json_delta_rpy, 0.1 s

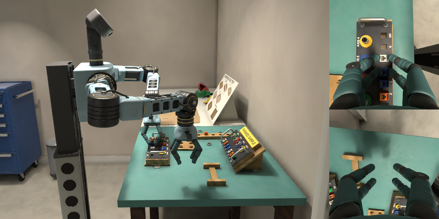R 364 -390 111, 0 0 -100, -99 11 0, 38, tips 18 -27 131, 19 27 131, -19 26 131, -19 -26 131. L 283 -77 66, -9 -41 -91, -98 22 0, 15, tips 19 16 131, 19 -16 131, -19 -17 132, -19 17 132. Base. Camera 115 -1324 561, 18 95 -26, 98 -19 -3

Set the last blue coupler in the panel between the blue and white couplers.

{"left": {"grip": 0.14, "middle": {"middle_x": 0.0, "middle_y": 1.1, "middle_z": -1.1}, "ring": {"ring_x": 0.0, "ring_y": -1.2, "ring_z": -1.7}}}
